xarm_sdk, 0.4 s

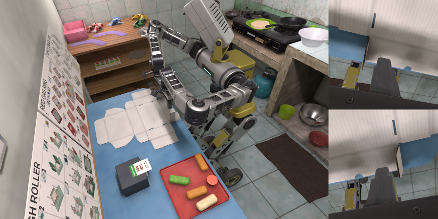R 336 -141 90, 0 0 -100, 1 -100 0, 0. L 341 7 92, 0 0 -100, 1 -100 0, 0. Base. Camera 598 783 832, -20 -70 -68, -93 36 -9
right.set_servo_cartesian([336.0, -141.0, 90.1, 179.8, -0.2, 0.4])
right.set_gripper_position(0)
left.set_servo_cartesian([341.2, 7.3, 92.1, 179.9, -0.1, 0.5])
left.set_gripper_position(0)
base.move(0.0, 0.0, 0.0)

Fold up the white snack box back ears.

right.set_servo_cartesian([410.0, -188.9, 91.5, 179.8, -0.1, 0.3])
left.set_servo_cartesian([436.1, 51.9, 92.4, 179.9, -0.1, 0.5])
